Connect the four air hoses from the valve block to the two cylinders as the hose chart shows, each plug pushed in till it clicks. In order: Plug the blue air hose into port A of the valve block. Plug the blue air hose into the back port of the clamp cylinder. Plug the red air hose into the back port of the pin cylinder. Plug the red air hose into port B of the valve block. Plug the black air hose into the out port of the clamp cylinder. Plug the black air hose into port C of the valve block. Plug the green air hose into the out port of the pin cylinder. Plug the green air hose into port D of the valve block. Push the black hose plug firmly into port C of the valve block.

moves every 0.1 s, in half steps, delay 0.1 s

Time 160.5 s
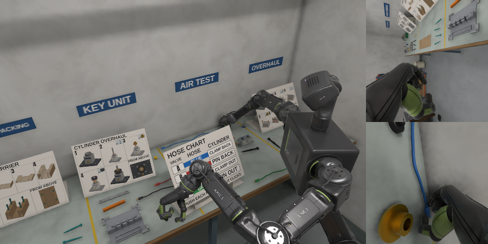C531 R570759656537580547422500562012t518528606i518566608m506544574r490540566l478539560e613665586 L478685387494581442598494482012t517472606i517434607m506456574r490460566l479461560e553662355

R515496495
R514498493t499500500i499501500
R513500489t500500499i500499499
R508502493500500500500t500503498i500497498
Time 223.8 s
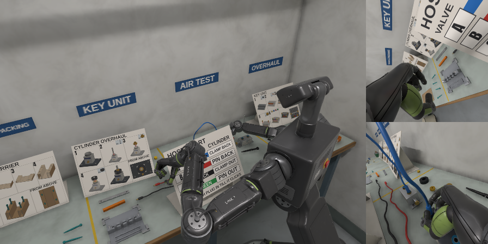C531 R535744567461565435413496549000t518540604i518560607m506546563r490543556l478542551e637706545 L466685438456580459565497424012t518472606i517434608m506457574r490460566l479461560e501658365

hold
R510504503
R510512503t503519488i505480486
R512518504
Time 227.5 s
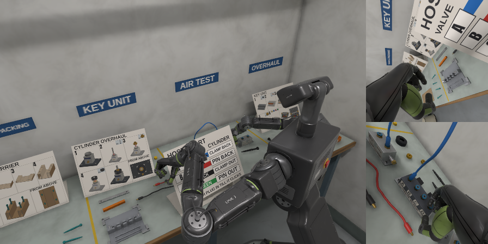C531 R564742572507600503424504565012t518528606i518566607m506544574r490540566l479539560e657694553 L466685438456580459565497424012t518472606i517434608m506457574r490460566l479461560e501658365

R528530460542510468500
R519526467531508476500
R513518475520504483500
R509508487510502489500
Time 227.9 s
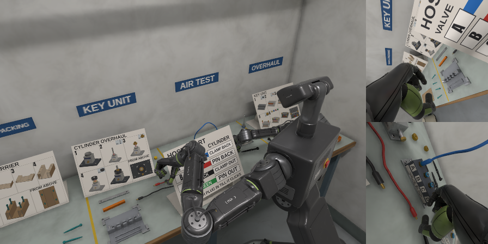C531 R570748566528592528429501570012t518528606i518566607m506544574r490540566l479539560e650700550 L466685438456580459565497424012t518472606i517434608m506457574r490460566l479461560e501658365

hold
hold
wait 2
R500500500
hold
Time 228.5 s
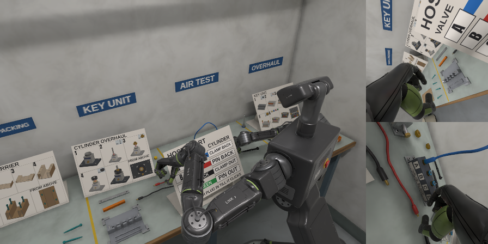C531 R570748565531590530429501571012t518528606i518566607m506544574r490540566l479539560e648702549 L466685438456580459565497424012t518472606i517434608m506457574r490460566l479461560e501658365

R502500501
hold
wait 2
R494520503501500503500
R486540506e489508494
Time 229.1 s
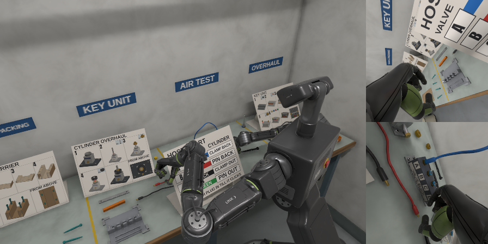C531 R570749565531590530429501571012t518528606i518566607m506544574r490540566l479539560e648702548 L466685438456580459565497424012t518472606i517434608m506457574r490460566l479461560e501658365

R491544504
R500536504
R508530502
R513522505499500502500
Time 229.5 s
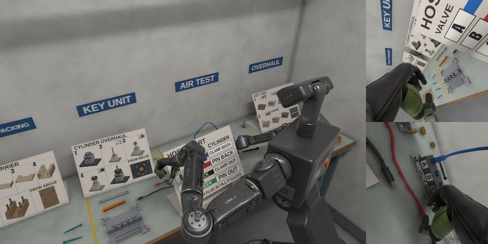C531 R568757566530590530429500570011t518528606i518566607m506544574r490540566l479539560e647704547 L466685438456580459565497424012t518472606i517434608m506457574r490460566l479461560e501658365

R512510504
R505502503
hold
hold
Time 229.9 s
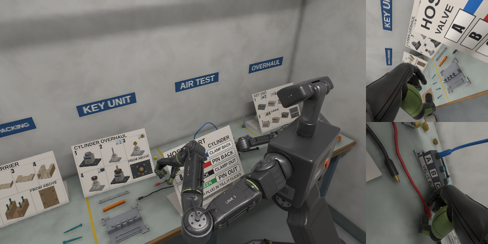C531 R570760567530591530429500570012t518528606i518566607m506544574r490540566l479539560e648704547 L466685438456580459565497424012t518472606i517434608m506457574r490460566l479461560e501658365

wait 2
R504502500
R506504501i499500501
R506504501
hold
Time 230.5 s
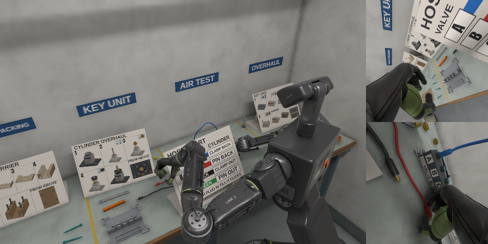C531 R570761567530591530429500570011t518528606i517566607m506544574r490540566l479539560e649704547 L466685438456580459565497424012t518472606i517434608m506457574r490460566l479461560e501658365

hold
R506506501t500505500i501495500
R508508502
hold
R507508499i500496501
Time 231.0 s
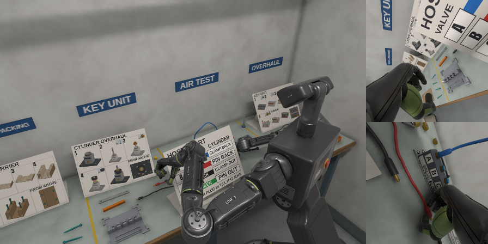C531 R570761567529591530429499570007t517531606i518562607m506544574r490540566l479539560e649704547 L466685438456580459565497424012t518472606i517434608m506457574r490460566l479461560e501658365

Ri500496501
Rt500498500i499501501
Rt501505497i501494497m500500499r500500499l500500499
Rt502514493i503487493m500500497r500500497l501500497
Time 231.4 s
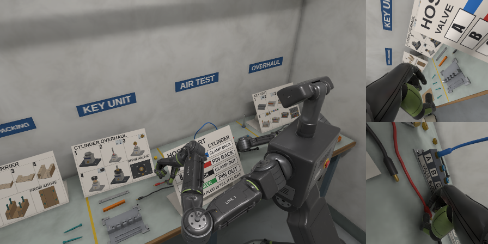C531 R570761567529591530429499570004t517533606i518560607m506544574r490540566l479539560e649704547 L466685438456580459565497424012t518472606i517434608m506457574r490460566l479461560e501658365

Rt503520489i504482489
Ri502484491m500500497r500500497
Rt503520489i501483491m500500497r500500497l501500497
Rm500500497
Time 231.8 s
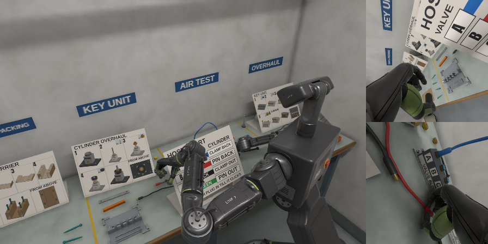C531 R570761567529591530429499570000t518535605i520557605m506544570r490540563l479539557e649705547 L466685438456580459565497424012t518472606i517434608m506457574r490460566l479461560e501658365

Rm500500497r500500497
Ri504482489m500500497r500500497l500500498
hold
Rt503519488m500500497r500501497l500501498
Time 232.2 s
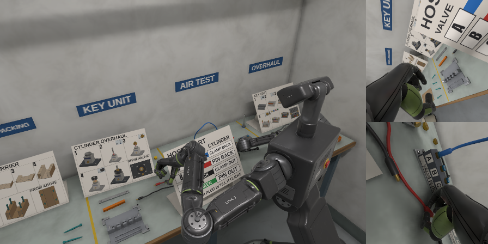C531 R570761567529591530429499570000t518536605i519558606m506544567r490540560l479539554e649705547 L466685438456580459565497424012t518472606i517434608m506457574r490460566l479461560e501658365

hold
hold
Rm500501498r500501499l500501499
R506504501 L508498502500502500500
R506496501 L521498502500508500500
